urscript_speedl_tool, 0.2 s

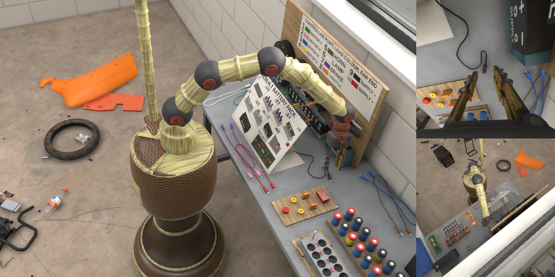R 570 1407 1192, 2 99 -15, 98 1 19, 40. Base. Camera 1483, 1 72 69, 100 -1 0

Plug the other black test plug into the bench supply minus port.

speedl(in_tool([-0.008, -0.003, 0.003, 0.11, 0.01, 0.66]), a=5)
rq_move(178)
set_base([0.000, 0.000, 0.00])
